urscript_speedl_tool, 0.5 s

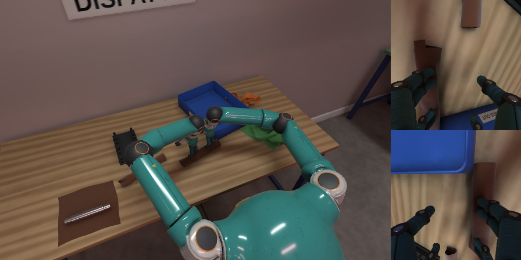R 44 914 818, -20 94 26, 57 33 -75, 79, tips 0 -49 145, 12 48 146, -12 48 146. L -38 914 760, -20 95 25, -57 -32 75, 79, tips 0 49 145, 12 -48 147, -12 -47 147. Base. Camera 977, 1 72 69, 100 -1 0

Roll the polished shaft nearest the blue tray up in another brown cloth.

speedl(in_tool([0.001, -0.003, -0.009, 0.00, 0.00, 0.00]), a=5) # right
rq_move(94) # right
set_thumb([0.000, 0.000, 0.000]) # right
set_index([0.000, 0.000, 0.000]) # right
set_middle([0.000, 0.000, 0.000]) # right
speedl(in_tool([0.000, 0.002, -0.008, 0.00, 0.00, 0.00]), a=5) # left
rq_move(93) # left
set_thumb([0.000, 0.000, 0.000]) # left
set_index([0.000, 0.000, 0.000]) # left
set_middle([0.000, -0.002, 0.001]) # left
set_base([0.000, 0.000, 0.000])
